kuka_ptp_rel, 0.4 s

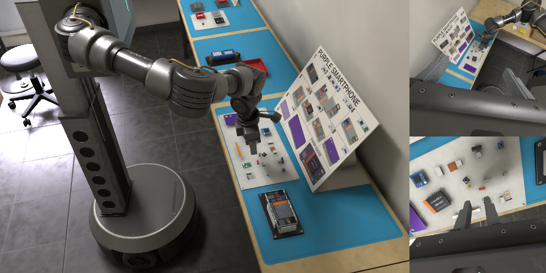R joints 85 38 -110 94 -63 -10 -40, 544 -293 65, 11 2 -99, 8 -100 -1, 26. L joints 127 37 -60 126 -72 21 -40, 395 69 603, 38 -65 -66, -89 -46 -6, 110. Torso joints 814. Base. Camera 458 -1164 958, -6 72 -69, 100 1 -7

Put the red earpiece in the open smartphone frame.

R: PTP_REL {A1 -1.70, A2 -4.31, A3 -1.94, A4 -11.63, A5 -0.53, A6 7.15, A7 -5.00}
L: PTP_REL {A1 0.31, A2 -0.14, A3 0.06, A4 -0.27, A5 -0.11, A6 0.24, A7 0.03}
SET_torso({t1 -2.0})
